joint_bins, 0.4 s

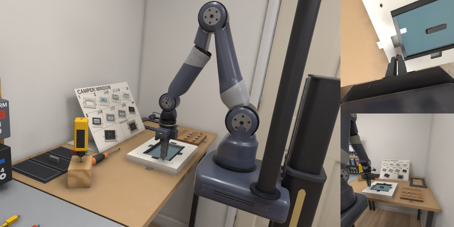R joints -6 30 124 0 27 5, 337 30 61, -1 0 -100, 1 -100 0, 6. Torso joints 532. Base. Camera -28 899 481, 37 -90 -25, -91 -40 11

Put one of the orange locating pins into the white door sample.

129 129 128 128 127 127 1 128 128 128 128
